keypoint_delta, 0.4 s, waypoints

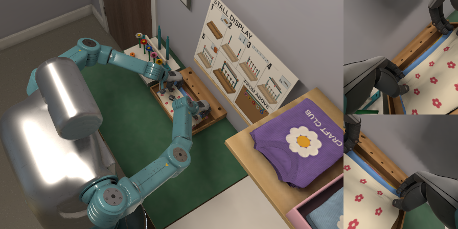R 149 1349 793, 2 100 1, 85 -2 53, 18, tips 15 31 124, 21 64 125, 4 63 125. L 36 1353 946, 2 100 2, -85 2 -53, 19, tips 15 -30 124, 21 -63 125, 4 -64 126. Base. Camera 1399, 1 86 51, 100 -2 0

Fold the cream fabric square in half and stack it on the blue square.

R502500501496500499504500503t500500500i500500500m500500500 L503500502505499502497500498t500499500i500500500m500500500 B500500500
